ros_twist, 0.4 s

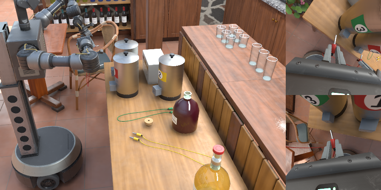R 477 -36 190, 35 48 -81, 35 -87 -36, 13. L 471 195 243, 43 -16 -89, 28 -91 30, 14. Base. Camera 387 -1900 1180, 18 81 -56, 98 -22 0

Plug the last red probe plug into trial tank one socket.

right_twist: {linear: {x: -0.005, y: -0.111, z: -0.196}, angular: {x: 0.02, y: 0.02, z: -0.68}}
right_gripper: {position: 0.000}
left_twist: {linear: {x: -0.006, y: 0.058, z: -0.136}, angular: {x: 0.09, y: 0.06, z: 0.07}}
left_gripper: {position: 0.000}
cmd_vel: {linear: {x: 0.000, y: 0.000}, angular: {z: 0.000}}
